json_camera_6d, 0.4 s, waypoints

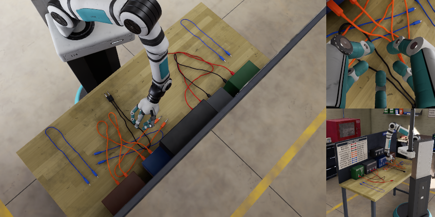R -111 74 1253, -42 76 49, -67 -63 40, 41, tips 0 -28 146, 27 -8 147, 16 23 146, -17 23 147, -27 -9 147. Base. Camera 1351, 4 -31 -95
{"arm": {"position": [-0.111, 0.074, 1.253], "rotation": [-0.613, 0.162, -0.773, -0.668, -0.628, 0.399], "gripper": 0.041, "thumb": [0.000, -0.028, 0.146], "index": [0.027, -0.008, 0.147], "middle": [0.016, 0.023, 0.146], "ring": [-0.017, 0.023, 0.147], "little": [-0.027, -0.009, 0.147]}, "base": [0.000, 0.000, 0.000]}

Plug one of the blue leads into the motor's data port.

{"arm": {"position": [-0.225, 0.184, 1.230], "rotation": [-0.722, -0.076, -0.688, -0.364, -0.804, 0.471], "gripper": 0.041, "thumb": [0.000, -0.028, 0.147], "index": [0.027, -0.009, 0.147], "middle": [0.016, 0.023, 0.147], "ring": [-0.017, 0.023, 0.147], "little": [-0.027, -0.009, 0.147]}, "base": [0.000, 0.000, 0.000]}
